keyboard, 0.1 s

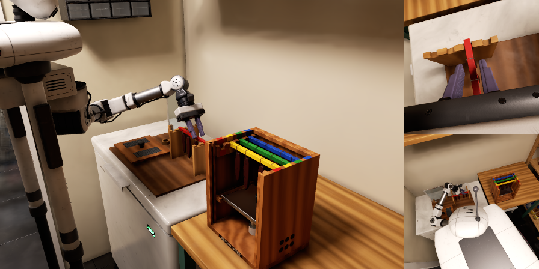R -30 494 1209, 32 81 -49, -83 0 -55, 27. Base. Camera 1504, -1 38 93, 100 3 0

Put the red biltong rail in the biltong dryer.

> f2
